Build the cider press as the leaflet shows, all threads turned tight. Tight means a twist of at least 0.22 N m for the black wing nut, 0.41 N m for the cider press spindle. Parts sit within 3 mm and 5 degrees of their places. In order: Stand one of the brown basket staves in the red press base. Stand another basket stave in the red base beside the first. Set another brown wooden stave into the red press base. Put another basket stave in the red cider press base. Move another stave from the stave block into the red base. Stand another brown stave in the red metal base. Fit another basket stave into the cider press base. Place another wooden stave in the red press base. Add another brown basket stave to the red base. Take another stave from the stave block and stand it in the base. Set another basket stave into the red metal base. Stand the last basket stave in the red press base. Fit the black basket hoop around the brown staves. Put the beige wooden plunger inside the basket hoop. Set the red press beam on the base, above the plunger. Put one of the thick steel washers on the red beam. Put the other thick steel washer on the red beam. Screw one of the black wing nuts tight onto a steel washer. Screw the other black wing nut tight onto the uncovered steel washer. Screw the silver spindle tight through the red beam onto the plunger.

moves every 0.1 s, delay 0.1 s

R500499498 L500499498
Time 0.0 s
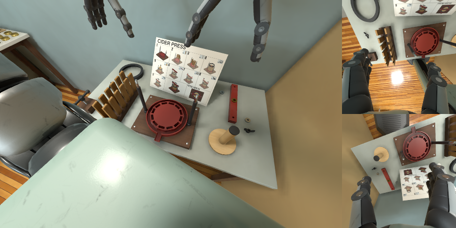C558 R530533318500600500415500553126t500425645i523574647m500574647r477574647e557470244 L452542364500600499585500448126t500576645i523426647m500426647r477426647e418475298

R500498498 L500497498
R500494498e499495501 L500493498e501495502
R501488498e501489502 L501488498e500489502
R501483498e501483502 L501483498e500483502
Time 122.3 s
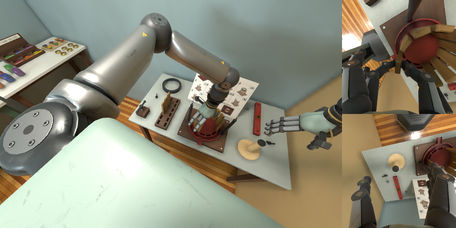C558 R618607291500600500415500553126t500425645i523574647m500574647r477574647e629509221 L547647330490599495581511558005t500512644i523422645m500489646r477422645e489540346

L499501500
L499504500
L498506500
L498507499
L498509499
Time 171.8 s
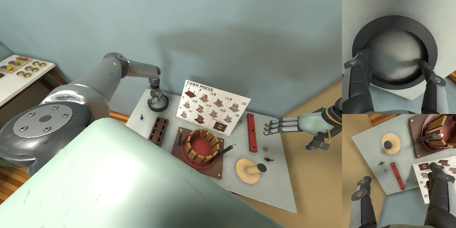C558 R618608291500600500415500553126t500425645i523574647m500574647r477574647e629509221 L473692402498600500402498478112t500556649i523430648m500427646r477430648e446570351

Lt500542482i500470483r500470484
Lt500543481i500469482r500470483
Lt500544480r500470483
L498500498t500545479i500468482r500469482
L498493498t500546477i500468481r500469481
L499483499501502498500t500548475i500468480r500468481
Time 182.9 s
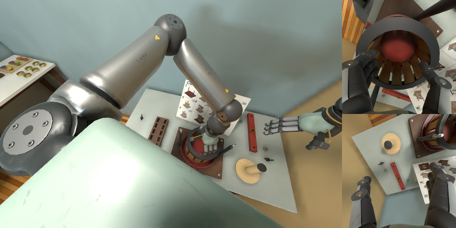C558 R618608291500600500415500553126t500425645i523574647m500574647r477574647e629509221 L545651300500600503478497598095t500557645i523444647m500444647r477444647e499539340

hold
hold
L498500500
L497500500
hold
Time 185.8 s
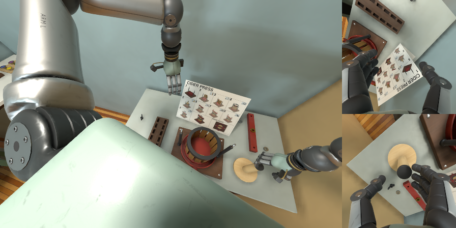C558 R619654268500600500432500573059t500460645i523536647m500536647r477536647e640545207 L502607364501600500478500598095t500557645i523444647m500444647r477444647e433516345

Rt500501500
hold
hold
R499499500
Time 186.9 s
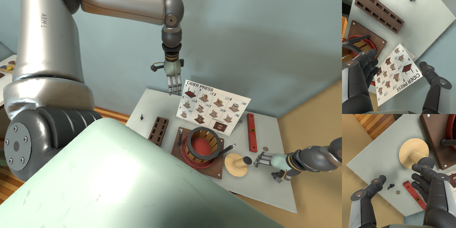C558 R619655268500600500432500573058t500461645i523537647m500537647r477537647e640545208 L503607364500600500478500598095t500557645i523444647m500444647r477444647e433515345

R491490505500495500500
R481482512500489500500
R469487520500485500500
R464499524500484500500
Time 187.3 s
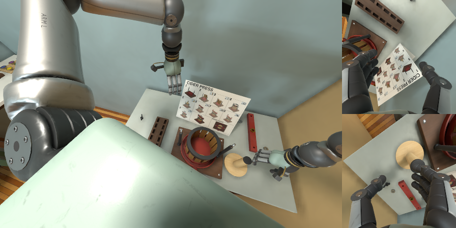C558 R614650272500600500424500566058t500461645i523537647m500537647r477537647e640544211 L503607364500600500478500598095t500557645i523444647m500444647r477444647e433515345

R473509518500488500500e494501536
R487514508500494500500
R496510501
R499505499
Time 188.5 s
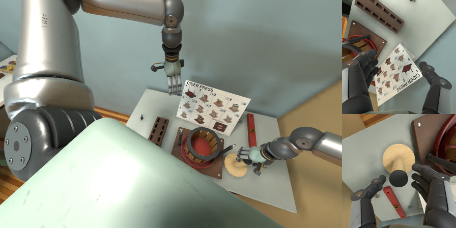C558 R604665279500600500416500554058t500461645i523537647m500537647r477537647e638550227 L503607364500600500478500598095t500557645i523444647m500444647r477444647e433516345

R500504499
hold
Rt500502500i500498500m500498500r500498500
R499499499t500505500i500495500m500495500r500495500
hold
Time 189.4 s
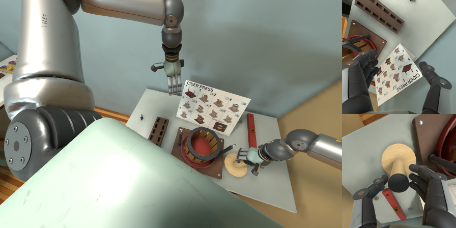C558 R604667279500600500416500554045t500467645i523530647m500530647r477530647e637552227 L503607364500600500478500598095t500557645i523444647m500444647r477444647e433516345

Rt500506500i500495500m500495500r500495500
Rt500506500i500495500m500495500r500495500
Rt500501500i500495500m500495500r500495500
Ri500495500m500500499r500495500
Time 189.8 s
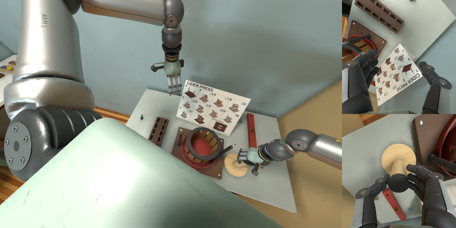C558 R604667279500600500416500554037t500471646i523524647m500526647r477524647e637552227 L503607364500600500478500598095t500557645i523444647m500444647r477444647e433516345

Ri500495500m500500499r500495500
Ri500495500r500495500
Ri500495500r500495500
Ri500495500m500501500r500495500
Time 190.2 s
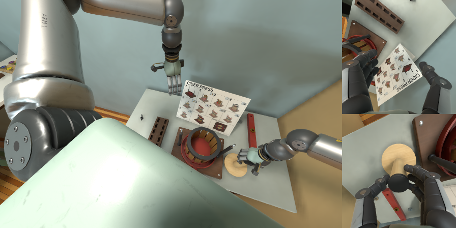C558 R604667279500600500416500554038t500471646i523519647m500526646r477519647e637552227 L503607364500600500478500598095t500557645i523444647m500444647r477444647e433516345

Ri500495500r500495500
Ri500495500r500495500
Ri500495500r500495500
Ri500495500r500499500
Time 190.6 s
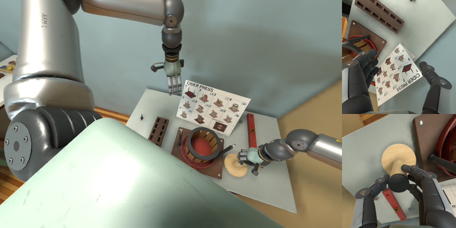C558 R604667279500600500416500554039t500471646i523513647m500527646r477513647e637552227 L503607364500600500478500598095t500557645i523444647m500444647r477444647e433516345

Rt500511497i500496498m500496499r500496498
Rt500521493i500492496m500491498r500491496
Rt500529488i500488494m500487496r500487494
Rt500526489m500487497
Rt500526489i500486494m500486496r500488495
Rt500525490
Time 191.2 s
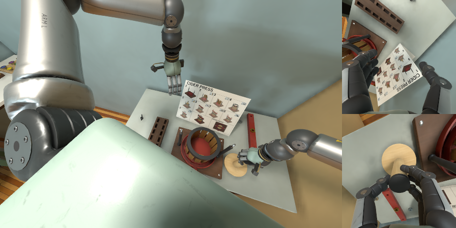C558 R604668279500600500416500554034t500475644i523512646m500526646r477510645e637552227 L503607364500600500478500598095t500557645i523444647m500444647r477444647e433516345

Rm500485496
hold
R499497499
R499489499500499499500
R499478499500498499500
R499463499500496500500e502478494 Le503500500
R499451499500494500500e501473492
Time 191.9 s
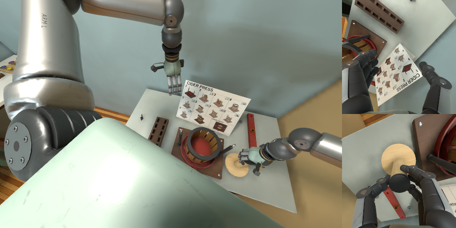C558 R604663279500600500415500553034t500475644i523512646m500526646r477510646e637550226 L503607364500600500478500598095t500557645i523444647m500444647r477444647e433516345

R498442499500492500500e500469490
R497439499500490500500e499469489
R495438499500489500500e498468489
R494440499500489500500e494461492
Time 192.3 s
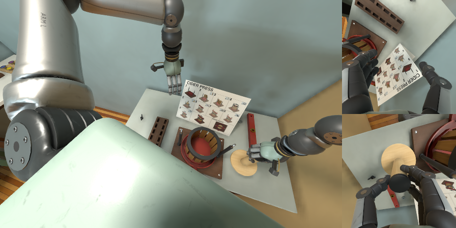C558 R604640279500600501409500542034t500475644i523512646m500526646r477510646e638537221 L503607364500600500478500598095t500557645i523444647m500444647r477444647e433515345

R493439499499488500500r500490496e490455494
R491438498499488500500e487454493
R486439498500489500500e483455494
R482441499500490500500e481455495
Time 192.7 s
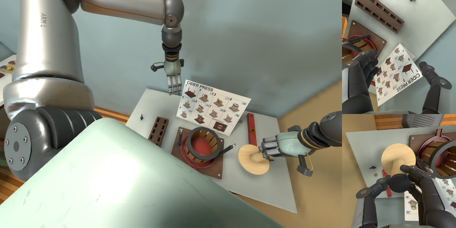C558 R601614278500600500403500526034t500475644i523512646m500526646r477510646e634519216 L503607364500600500478500598095t500557645i523444647m500444647r477444647e433515345

R473448498499491500500e479459500
R463457498499493500500e476461505
R452476499500493500500e478470516
R444494502500492500500e479479531
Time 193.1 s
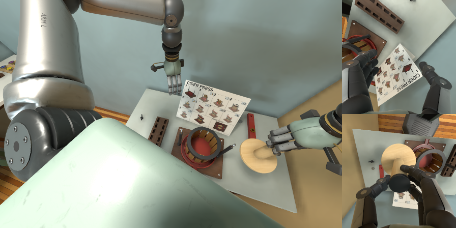C558 R590592278500600500401500513034t500475644i523512646m500526646r477510646e626501215 L503607364500600500478500598095t500557645i523444647m500444647r477444647e433515345

R443504510499491500500e480490546
R445507521500491500500
R450508530500491501500
R454510535500491501500
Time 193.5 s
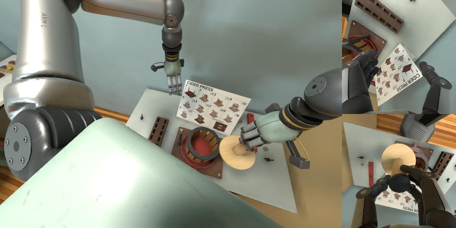C558 R566592283501600500400501500034t500475644i523512646m500526646r477510646e616494233 L503607364500600500478500598095t500557645i523444647m500444647r477444647e434515345

R459521534501490501500e468507553
R466532528501490501500e471515549
R479537518501491500500e481520538
R490538509501493500500e490522528
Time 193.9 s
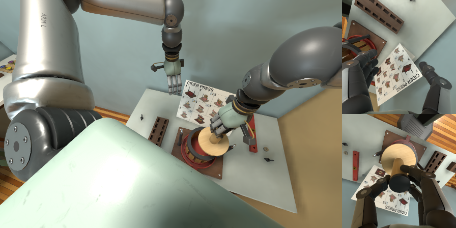C558 R548602297500600499401500485034t500475644i523512646m500526646r477510646e603497255 L503607364500600500478500598095t500557645i523444647m500444647r477444647e434515344

R499528502501496501500e498517516
R502518498e501512509
R501508498e500506504
R500503498
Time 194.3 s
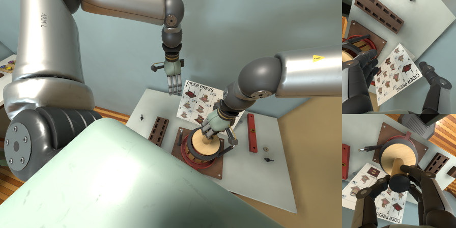C558 R545615299500600500402500478034t500475644i523512646m500526646r477510646e600505264 L503607364500600500478500598095t500557645i523444647m500444647r477444647e434515344

hold
hold
hold
R501499498
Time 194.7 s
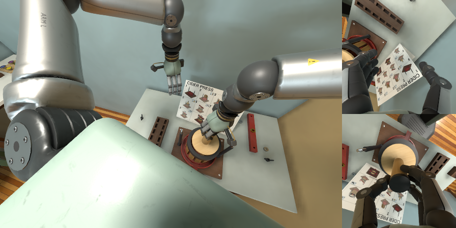C558 R545616300500600500402500478034t500475644i523512646m500526646r477510646e600505264 L503607364501600500478500598095t500557645i523444647m500444647r477444647e434515344

hold
Rm500484495 L500499498
hold
hold
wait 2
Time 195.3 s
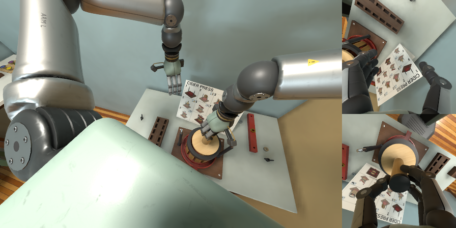C558 R545616299500600500402500478034t500475644i523512646m500526646r477510646e600505264 L503607364500600500478500598095t500557645i523444647m500444647r477444647e434515345

R501498497
hold
R501498498
hold
hold
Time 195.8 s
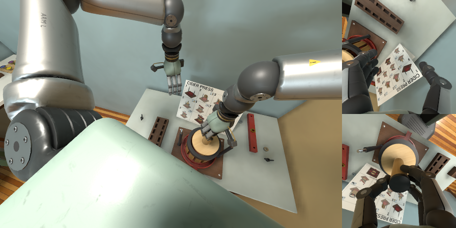C558 R546616299500600500402500478034t500475644i523512646m500526646r477510646e600505264 L503607364500600500478500598095t500557645i523444647m500444647r477444647e434515345

R501500500500500501500
R502501501500500503500
R503501501
R502500500
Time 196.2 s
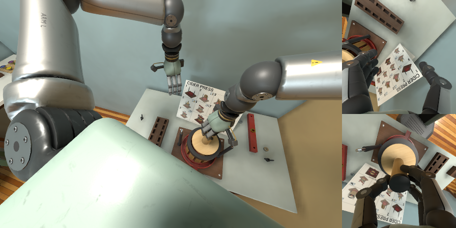C558 R546617300498600500402498478034t500475644i523512646m500526646r477510646e602506263 L503607364501600500478500598095t500557645i523444647m500444647r477444647e434515344

hold
R499499499
R500499499
hold
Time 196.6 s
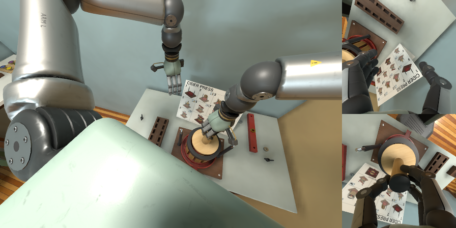C558 R546617300497600500402498478034t500475644i523512646m500526646r477510646e602507264 L503607364500600500478500598095t500557645i523444647m500444647r477444647e434515345

hold
R500502499t500524491i500485493m500483495r500491497
R500505499
R500507499
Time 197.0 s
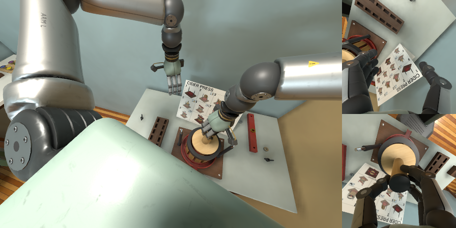C558 R546618301497600500402497479034t500475644i523512646m500526646r477510646e602507264 L503607364500600500478500598095t500557645i523444647m500444647r477444647e434515345

R500507499
R500507499
R500506498
R500503498
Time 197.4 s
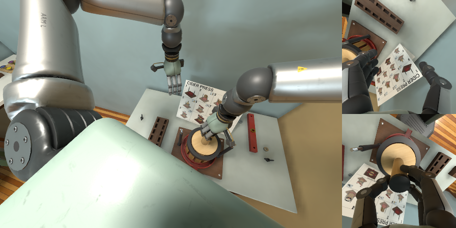C558 R546622301497600500402497478034t500475644i523511646m500526646r477510646e602510266 L503607364500600500478500598095t500557645i523444647m500444647r477444647e434515344

hold
hold
hold
R500511498
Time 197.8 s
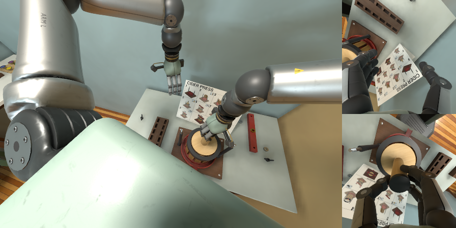C558 R546623301497600500402497478034t500475644i523511646m500526646r477510646e602511266 L503607364500600500478500598095t500557645i523444647m500444647r477444647e434515344

R500524498
R500533498e499523513
R501536499e496525514
R500537499e495526514
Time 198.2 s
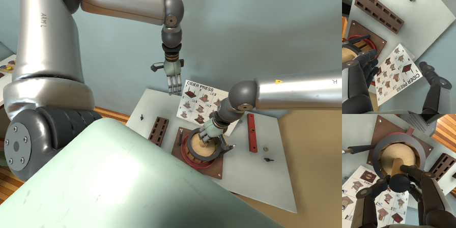C558 R546634301497600500402498478034t500475644i523511646m500526646r477510646e602517270 L503607364500600500478500598095t500557645i523444647m500444647r477444647e434515345

R500535499e496526512
R499527498500500501500e498521508
R500519498
R500512498
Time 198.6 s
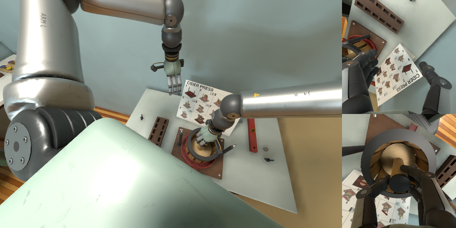C558 R546648301497600500402497479034t500475644i523511646m500526646r477510646e600527275 L503607364501600500478500598095t500557645i523444647m500444647r477444647e434515344

R500507498
R500502499
hold
hold
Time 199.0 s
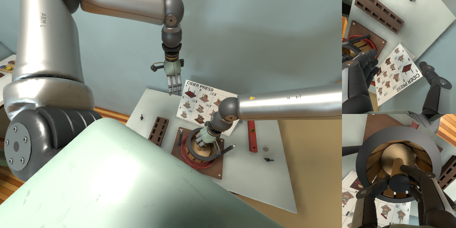C558 R546652301497600500402497479034t500475644i523511646m500526646r477510646e600531276 L503607364500600500478500598095t500557645i523444647m500444647r477444647e433515344

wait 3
R500498498
R500497498
R500497497
R499497496
R499499496
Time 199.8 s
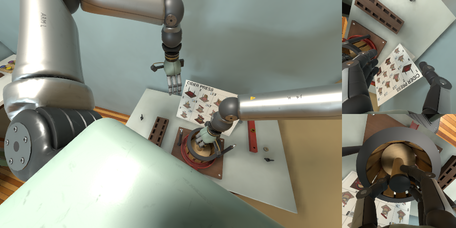C558 R546651300497600500402497479034t500475644i523511646m500526646r477510646e600530276 L503607364500600500478500598095t500557645i523444647m500444647r477444647e434515344

R500501497t500518494i500489496m500487496r500493497
Rt500506499i500496499m500495499r500498499
Rt500499500i500501500m500501500r500501500
hold
Rt500499500m500501500r500501500
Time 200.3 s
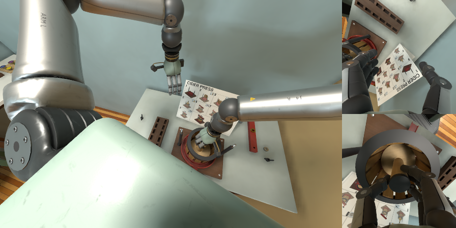C558 R546652300497600500402497479037t500473645i523513647m500527646r477511646e600531276 L503607364501600500478500598095t500557645i523444647m500444647r477444647e434515345

Ri500500499r500501500
Rt500497500i500502500m500503500r500503500
Rt500493500i500509500m500507500r500510500
Rt500489500i500518500m500511500r500519500
Rt500488500i500525499m500512500r500527499
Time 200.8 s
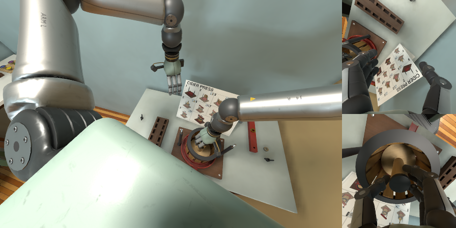C558 R546652300497600500402497479045t500469645i523518647m500532646r477517646e600531276 L503607364500600500478500598095t500557645i523444647m500444647r477444647e434515345

Ri500517500r500518500
Rt500495500i500508500m500504500r500509500
Rt500499500m500500501r500501500
Rt500501500m500498500
Rt500502500m500497500r500499500
Rm500497500
Rm500497500
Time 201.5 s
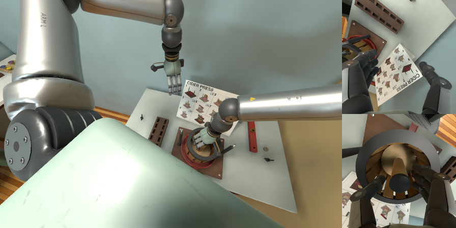C558 R546652300497600500402497479061t500461645i523537646m500539647r477537646e600531276 L503607364500600500478500598095t500557645i523444647m500444647r477444647e434515345

Ri500498500m500499500r500499500
Rt500505500i500495500m500496500r500495500
Rm500495500
Rt500505500i500495500m500495500r500495500
Rt500505500i500495500m500495500r500495500
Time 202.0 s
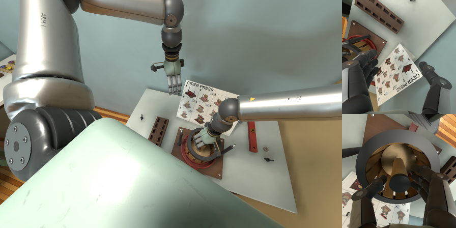C558 R546652300497600500402497479053t500464645i523533647m500535647r477533646e600531276 L503607364500600500478500598095t500557645i523444647m500444647r477444647e434515344

Rt500505500i500495500m500495500r500495500
Rt500505500i500495500m500495500r500495500
Rt500505500i500495500m500495500r500495500
Rt500505500i500495500m500495500r500495500
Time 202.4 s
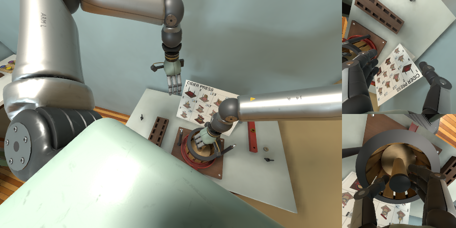C558 R546652300497600500402497479043t500469645i523528647m500530647r477528646e600531276 L503607364500600500478500598095t500557645i523444647m500444647r477444647e434515345

Rt500505500i500495500m500495500r500495500
Rt500505500i500495500m500499500r500495500
Rt500501500i500495500r500495500
Ri500495500r500496500
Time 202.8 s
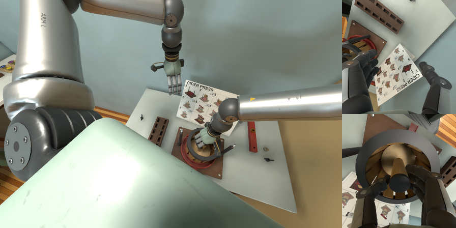C558 R546652300497600500402497479037t500473645i523522647m500528647r477522646e600531276 L503607364501600500478500598095t500557645i523444647m500444647r477444647e434515345

Ri500495500m500500499r500495500
Ri500495500r500496500
Ri500495500r500495500
Ri500495500r500495500
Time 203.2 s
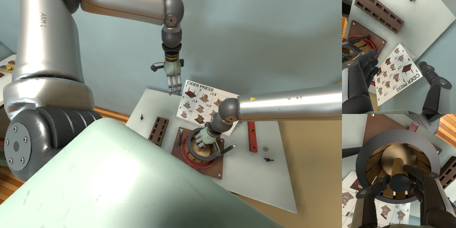C558 R546652300497600500402497479038t500473645i523517647m500528647r477518646e600531276 L503607364500600500478500598095t500557645i523444647m500444647r477444647e434515345

Ri500495500r500495500
Rt500502500i500499500r500501500
Rt500512497i500495498m500495499r500497498
Rt500521492i500491496m500490498r500492496
Rt500527489i500487494m500486497r500487495
Ri500487494
R499497499i500486494m500485496
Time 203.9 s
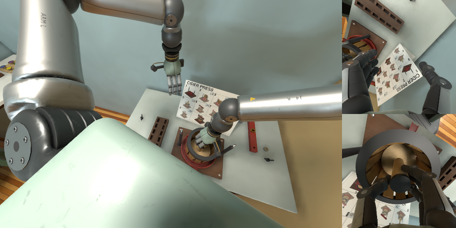C558 R546652300497600500402497479034t500476644i523513646m500528646r477512645e600531276 L503607364500600500478500598095t500557645i523444647m500444647r477444647e434515344

R499496499
hold
R501498500
R502498501
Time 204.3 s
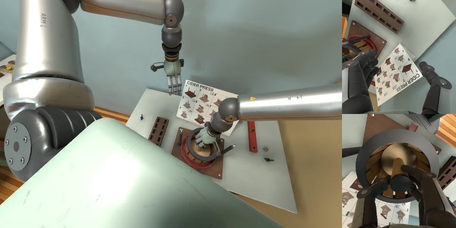C558 R545651300497600500402497479034t500476644i523513646m500527646r477512645e600530276 L503607364501600500478500598095t500557645i523444647m500444647r477444647e434515344

R502499501
hold
R500500499
R500500498
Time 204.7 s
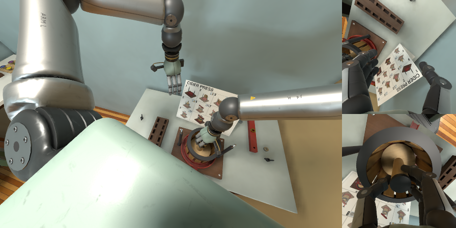C558 R546652301497600500402497479034t500476644i523513646m500527646r477512645e600531276 L503607364500600500478500598095t500557645i523444647m500444647r477444647e433515344

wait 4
Rt500513496i500493498m500492499r500495499
R500499499t500501500i500499500m500499500r500499500
Rt500499500i500501500m500501500r500501500
hold
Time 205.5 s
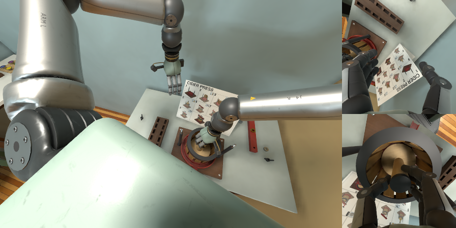C558 R546652301497600500402497479036t500474645i523514647m500528646r477512646e600531276 L503607364500600500478500598095t500557645i523444647m500444647r477444647e434515344

Rt500500499i500501500m500501500r500501500
Rt500500499i500501500m500501500r500502500
Rt500496500i500505500m500505500r500506500
Rt500491500i500514499m500508500r500516500
Rt500487500i500523499m500511500r500525500
Rm500511500r500520500
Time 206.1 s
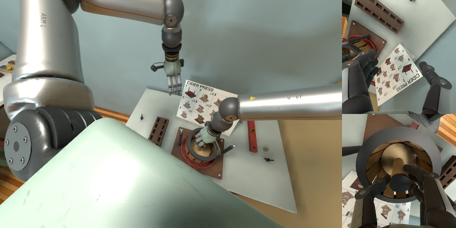C558 R546652301497600500402497479045t500470645i523520647m500533646r477519646e600531276 L503607364500600500478500598095t500557645i523444647m500444647r477444647e434515344

Rt500493500i500511500m500507500r500511500
Rt500498500i500503500m500502500r500503500
Rm500499500
Rm500498500
Rm500497500
Rm500497500
Rm500497500
